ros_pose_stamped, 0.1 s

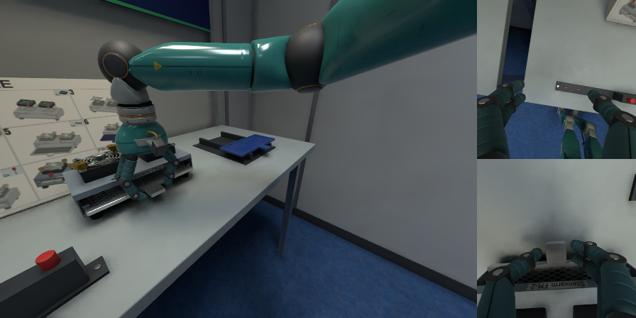R 530 -109 42, 4 2 -100, -17 99 2, 43, tips 0 -31 146, 12 30 147, -12 29 147. L 372 335 196, 28 7 -96, 30 -96 1, 98, tips 0 58 146, 12 -57 147, -12 -57 146. Base. Head -40 25. Camera 178 -60 250, 69 -59 -42, -65 -76 0
right_pose: {position: {x: 0.5302, y: -0.1091, z: 0.0415}, orientation: {x: -0.086, y: 0.996, z: 0.009, w: 0.021}}
right_gripper: {position: 0.0434}
right_thumb: {thumb_x: 0.0000, thumb_y: -0.0310, thumb_z: 0.1456}
right_index: {index_x: 0.0115, index_y: 0.0296, index_z: 0.1467}
right_middle: {middle_x: -0.0115, middle_y: 0.0295, middle_z: 0.1469}
left_pose: {position: {x: 0.3720, y: 0.3353, z: 0.1959}, orientation: {x: -0.978, y: -0.149, z: -0.143, w: 0.016}}
left_gripper: {position: 0.0981}
left_thumb: {thumb_x: 0.0000, thumb_y: 0.0583, thumb_z: 0.1455}
left_index: {index_x: 0.0115, index_y: -0.0570, index_z: 0.1466}
left_middle: {middle_x: -0.0115, middle_y: -0.0570, middle_z: 0.1465}
base: {forward: 0.0000, left: 0.0000, turn_left: 0.000}
head: {pan: -0.704, tilt: 0.436}

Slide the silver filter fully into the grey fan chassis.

right_pose: {position: {x: 0.5256, y: -0.1098, z: 0.0416}, orientation: {x: -0.086, y: 0.996, z: 0.009, w: 0.021}}
right_gripper: {position: 0.0433}
right_thumb: {thumb_x: 0.0000, thumb_y: -0.0312, thumb_z: 0.1455}
right_index: {index_x: 0.0115, index_y: 0.0300, index_z: 0.1466}
right_middle: {middle_x: -0.0115, middle_y: 0.0296, middle_z: 0.1468}
left_gripper: {position: 0.0991}
left_thumb: {thumb_x: 0.0000, thumb_y: 0.0588, thumb_z: 0.1454}
left_index: {index_x: 0.0115, index_y: -0.0576, index_z: 0.1464}
left_middle: {middle_x: -0.0115, middle_y: -0.0577, middle_z: 0.1463}
base: {forward: 0.0001, left: -0.0001, turn_left: 0.000}
